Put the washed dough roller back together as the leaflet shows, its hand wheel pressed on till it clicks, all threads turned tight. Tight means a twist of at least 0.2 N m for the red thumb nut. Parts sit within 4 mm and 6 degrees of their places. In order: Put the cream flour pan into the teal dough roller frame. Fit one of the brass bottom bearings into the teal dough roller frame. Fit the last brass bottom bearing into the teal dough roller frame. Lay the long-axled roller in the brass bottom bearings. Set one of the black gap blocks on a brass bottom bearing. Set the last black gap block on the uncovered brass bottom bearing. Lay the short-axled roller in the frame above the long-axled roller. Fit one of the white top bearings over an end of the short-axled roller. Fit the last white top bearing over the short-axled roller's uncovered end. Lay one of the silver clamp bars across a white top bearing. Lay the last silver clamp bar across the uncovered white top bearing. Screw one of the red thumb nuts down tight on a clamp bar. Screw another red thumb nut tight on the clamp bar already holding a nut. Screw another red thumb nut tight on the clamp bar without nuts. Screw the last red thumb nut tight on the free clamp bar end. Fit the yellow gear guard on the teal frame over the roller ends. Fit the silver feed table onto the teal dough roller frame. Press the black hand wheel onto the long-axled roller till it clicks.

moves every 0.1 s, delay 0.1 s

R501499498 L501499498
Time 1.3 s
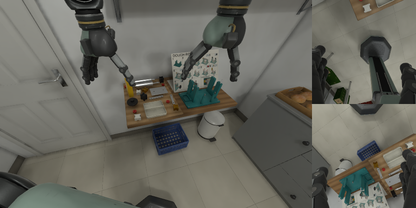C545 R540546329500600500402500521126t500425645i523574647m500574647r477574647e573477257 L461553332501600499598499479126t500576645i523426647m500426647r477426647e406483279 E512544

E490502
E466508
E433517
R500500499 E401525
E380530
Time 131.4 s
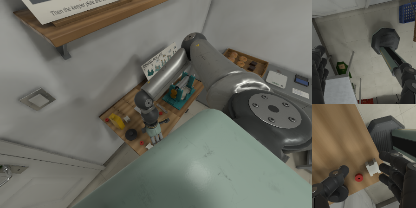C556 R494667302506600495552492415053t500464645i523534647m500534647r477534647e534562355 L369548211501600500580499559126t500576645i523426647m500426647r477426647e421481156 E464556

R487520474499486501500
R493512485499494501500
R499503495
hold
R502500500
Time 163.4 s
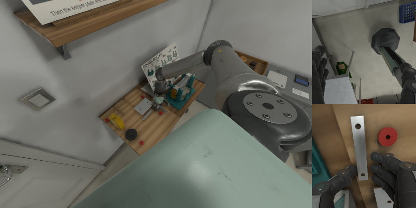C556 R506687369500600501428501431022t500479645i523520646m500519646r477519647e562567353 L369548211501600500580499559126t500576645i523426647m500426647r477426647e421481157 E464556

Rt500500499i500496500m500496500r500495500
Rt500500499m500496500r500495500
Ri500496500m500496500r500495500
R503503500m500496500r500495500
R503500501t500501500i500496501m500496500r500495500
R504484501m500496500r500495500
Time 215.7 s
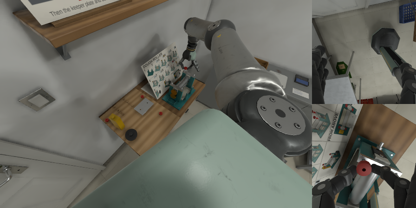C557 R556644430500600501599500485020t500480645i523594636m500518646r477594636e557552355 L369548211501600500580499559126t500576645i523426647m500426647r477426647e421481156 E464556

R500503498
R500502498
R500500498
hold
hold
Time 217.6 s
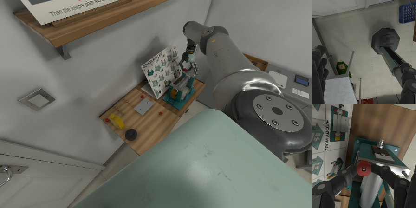C557 R556648430500600501589501455020t500480645i523594636m500518646r477594636e553557356 L369548211501600500580499559126t500576645i523426647m500426647r477426647e421481156 E464556

R501499498500551500500e488509500
R501499498500551500500e498501500
R501499498500551500500
R502499498500551500500e498501500
R501499498500551500500e502498500
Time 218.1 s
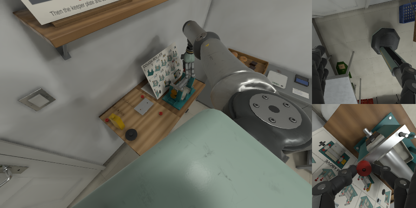C557 R556648430500600501512501401020t500480645i523594636m500518646r477594636e548562355 L369548211501600500580499559126t500576645i523426647m500426647r477426647e421481156 E464556

R501498497500551500500
R502498497500551501500e499501500
R501498497501551500500e502498501
R501498497501551500500
R502498497500551501500e499501500
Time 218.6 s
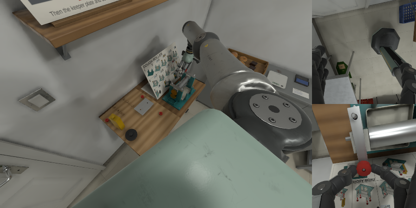C557 R556648430500600501424501435020t500480645i523594636m500517646r477594636e548561355 L369548211501600499580499559126t500576645i523426647m500426647r477426647e421481155 E464556

R501498497500552500500e503497500
R501498496500551500500
R501498496500551501500e499501500
R500498496500551500500e502497500
R500498496500551500500e499500500
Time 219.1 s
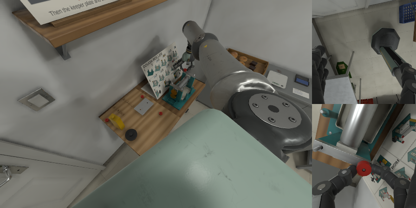C557 R556648430500600501406499535020t500480645i523594636m500518647r477594636e548561355 L369548211501600499580499559126t500576645i523426647m500426647r477426647e421481155 E464556

R500498496500552501500e499501500
R500498496500551501500e501499500
R499498497500551500500e498500500
R499498497500552500500e498500500
R499498497500552500500e500499500
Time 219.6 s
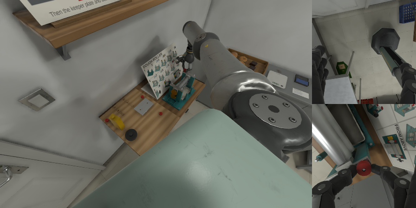C557 R556649430500600501467499594020t500480645i523594636m500518646r477594636e548562355 L369548211501600500580499559126t500576645i523426647m500426647r477426647e421481155 E464556

R499498497500550501500e499501500
R499498497500550501500e499501500
R499499498500551500500
R499498498501548500500e495503500
R499498498501530500500
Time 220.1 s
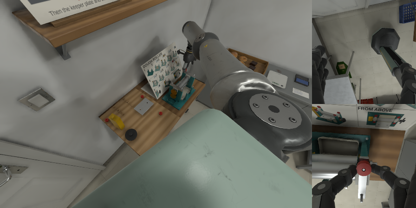C557 R556648430500600500560500580020t500480645i523594636m500517646r477594636e547562355 L369548211501600500580499559126t500576645i523426647m500426647r477426647e421481156 E464556

hold
R500498498500501500500
hold
Rt500508497i500502499m500487495r500502499
R499498498500499500500t500503499i500501500m500496499r500501500
R499498499500497500500t500499500m500501500
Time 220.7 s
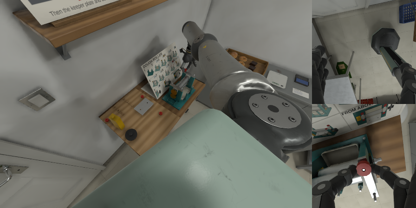C557 R556648430500600501579499562020t500480645i523594636m500517646r477594636e547562355 L369548211501600500580499559126t500576645i523426647m500426647r477426647e421481156 E464556

R499498498500494500500
R500499498500488500500t500499500
R500499497500471500500t500499500m500500499
R500499497500455500500t500497500m500502500
R500499497500449500500t500493500i500502499m500507500r500502499
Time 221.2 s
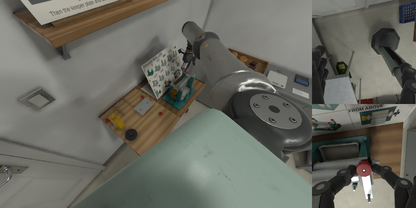C557 R556648430500600501561499579025t500478645i523594636m500520647r477595636e549560355 L369548211501600500580499559126t500576645i523426647m500426647r477426647e421481156 E464556

R501499496500447500500t500492500i500505496m500508500r500505496
R501499497500447500500t500495500i500506495m500506500r500506495e507492500
R501499497500448500500i500505496m500502500e501499500
R499499498500447500500e497502499
R500499498500448500500e498501499
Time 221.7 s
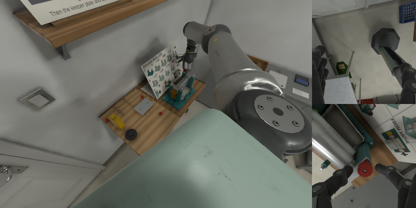C557 R556648430500600501466499594039t500471645i523598633m500528647r477598633e555555355 L369548211501600500580499559126t500576645i523426647m500426647r477426647e421481156 E464556

R500498498500446500500i500502498r500504496e498500500
R501498498500447500500e498500500
R500498498501447500500i500501499e499502501
R500499498501447500500r500502498e498504500
R501499497500446499500e496503500
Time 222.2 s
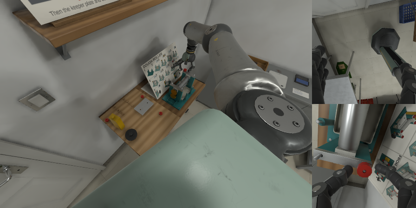C557 R556648430500600501403499522039t500471645i523602630m500527647r477598633e556555355 L369548211501600500580499559126t500576645i523426647m500426647r477426647e421481156 E464556

R500499498500447499500r500505496e496501500
R499499499500447499500e496500500
R499499498500447500500e496502499
R500498498500447500500e497501500
R501498498500447500500r500502498e497501500
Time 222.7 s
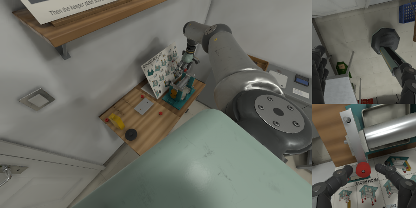C557 R556648430500600501437500422039t500471645i523602629m500527647r477601631e555555355 L369548211501600499580499559126t500576645i523426647m500426647r477426647e421481156 E464556

R500499498500447500500e497502500
R500499498501447500500e498504500
R500499498501447500500r500502498
R501499497500447499500e499499500
R500499497500447499500r500503497e496502501
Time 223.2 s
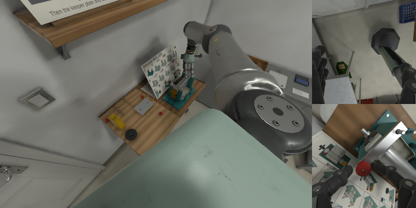C557 R556648430500600501523501403039t500471645i523602629m500527647r477601631e556555355 L369548211501600500580499559126t500576645i523426647m500426647r477426647e421481156 E464556

R500498498500447500500e496502501
R500498498500447500500e498500499
R500499498501447500500e500502500
R500499498501447500500
R501499497500451499500
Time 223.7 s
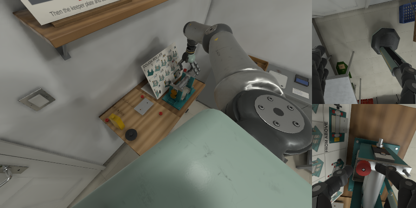C557 R556649430500600501595501468039t500471645i523602629m500527647r477601631e556555355 L369548211501600500580499559126t500576645i523426647m500426647r477426647e421481156 E464556

R500499497500469500500
R500499498
R501499499500499500500
hold
R500499498
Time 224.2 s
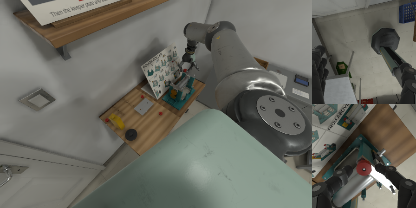C557 R556649430500600501599500516039t500471645i523602629m500527647r477601631e557553355 L369549211501600500580499559126t500576645i523426647m500426647r477426647e420481156 E464556

hold
hold
Rt500509500i500501499m500491500r500504496
Rm500489501
Rm500489501
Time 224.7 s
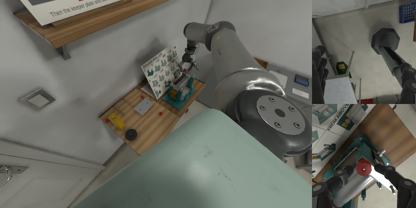C557 R556649430500600501599500515032t500474645i523603629m500524647r477601631e557553355 L369549211501600500580499559126t500576645i523426647m500426647r477426647e420481156 E464556

Rm500488500
Rt500503500m500486498
Rt500505499m500485496
Rt500507499m500485496
Rt500510498
Rt500512497
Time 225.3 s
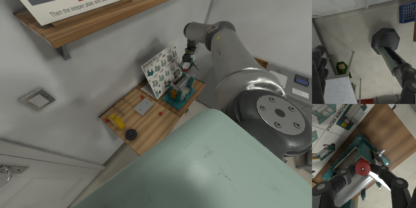C557 R556649430500600501599500515021t500478646i523603628m500516649r477601631e557553355 L369549211501600500580499559126t500576645i523426647m500426647r477426647e420481156 E464556

Rt500513496
Rt500514495
hold
R500500499500504500500
R500499499500522500500
R500499500500541501500
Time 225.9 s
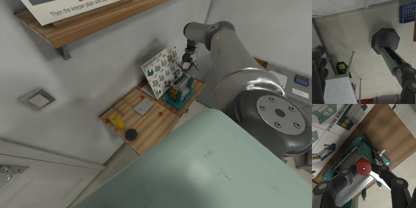C557 R556649430500600501599499513020t500480646i523603628m500518650r477601631e557553355 L369549211501600500580499559126t500576645i523426647m500426647r477426647e420481156 E464556

R500499500501551501500
R500499500501552500500t500500499
R502499500500552501500
R502499500500552501500t500501498
R501499500501552500500t500504497e489509500
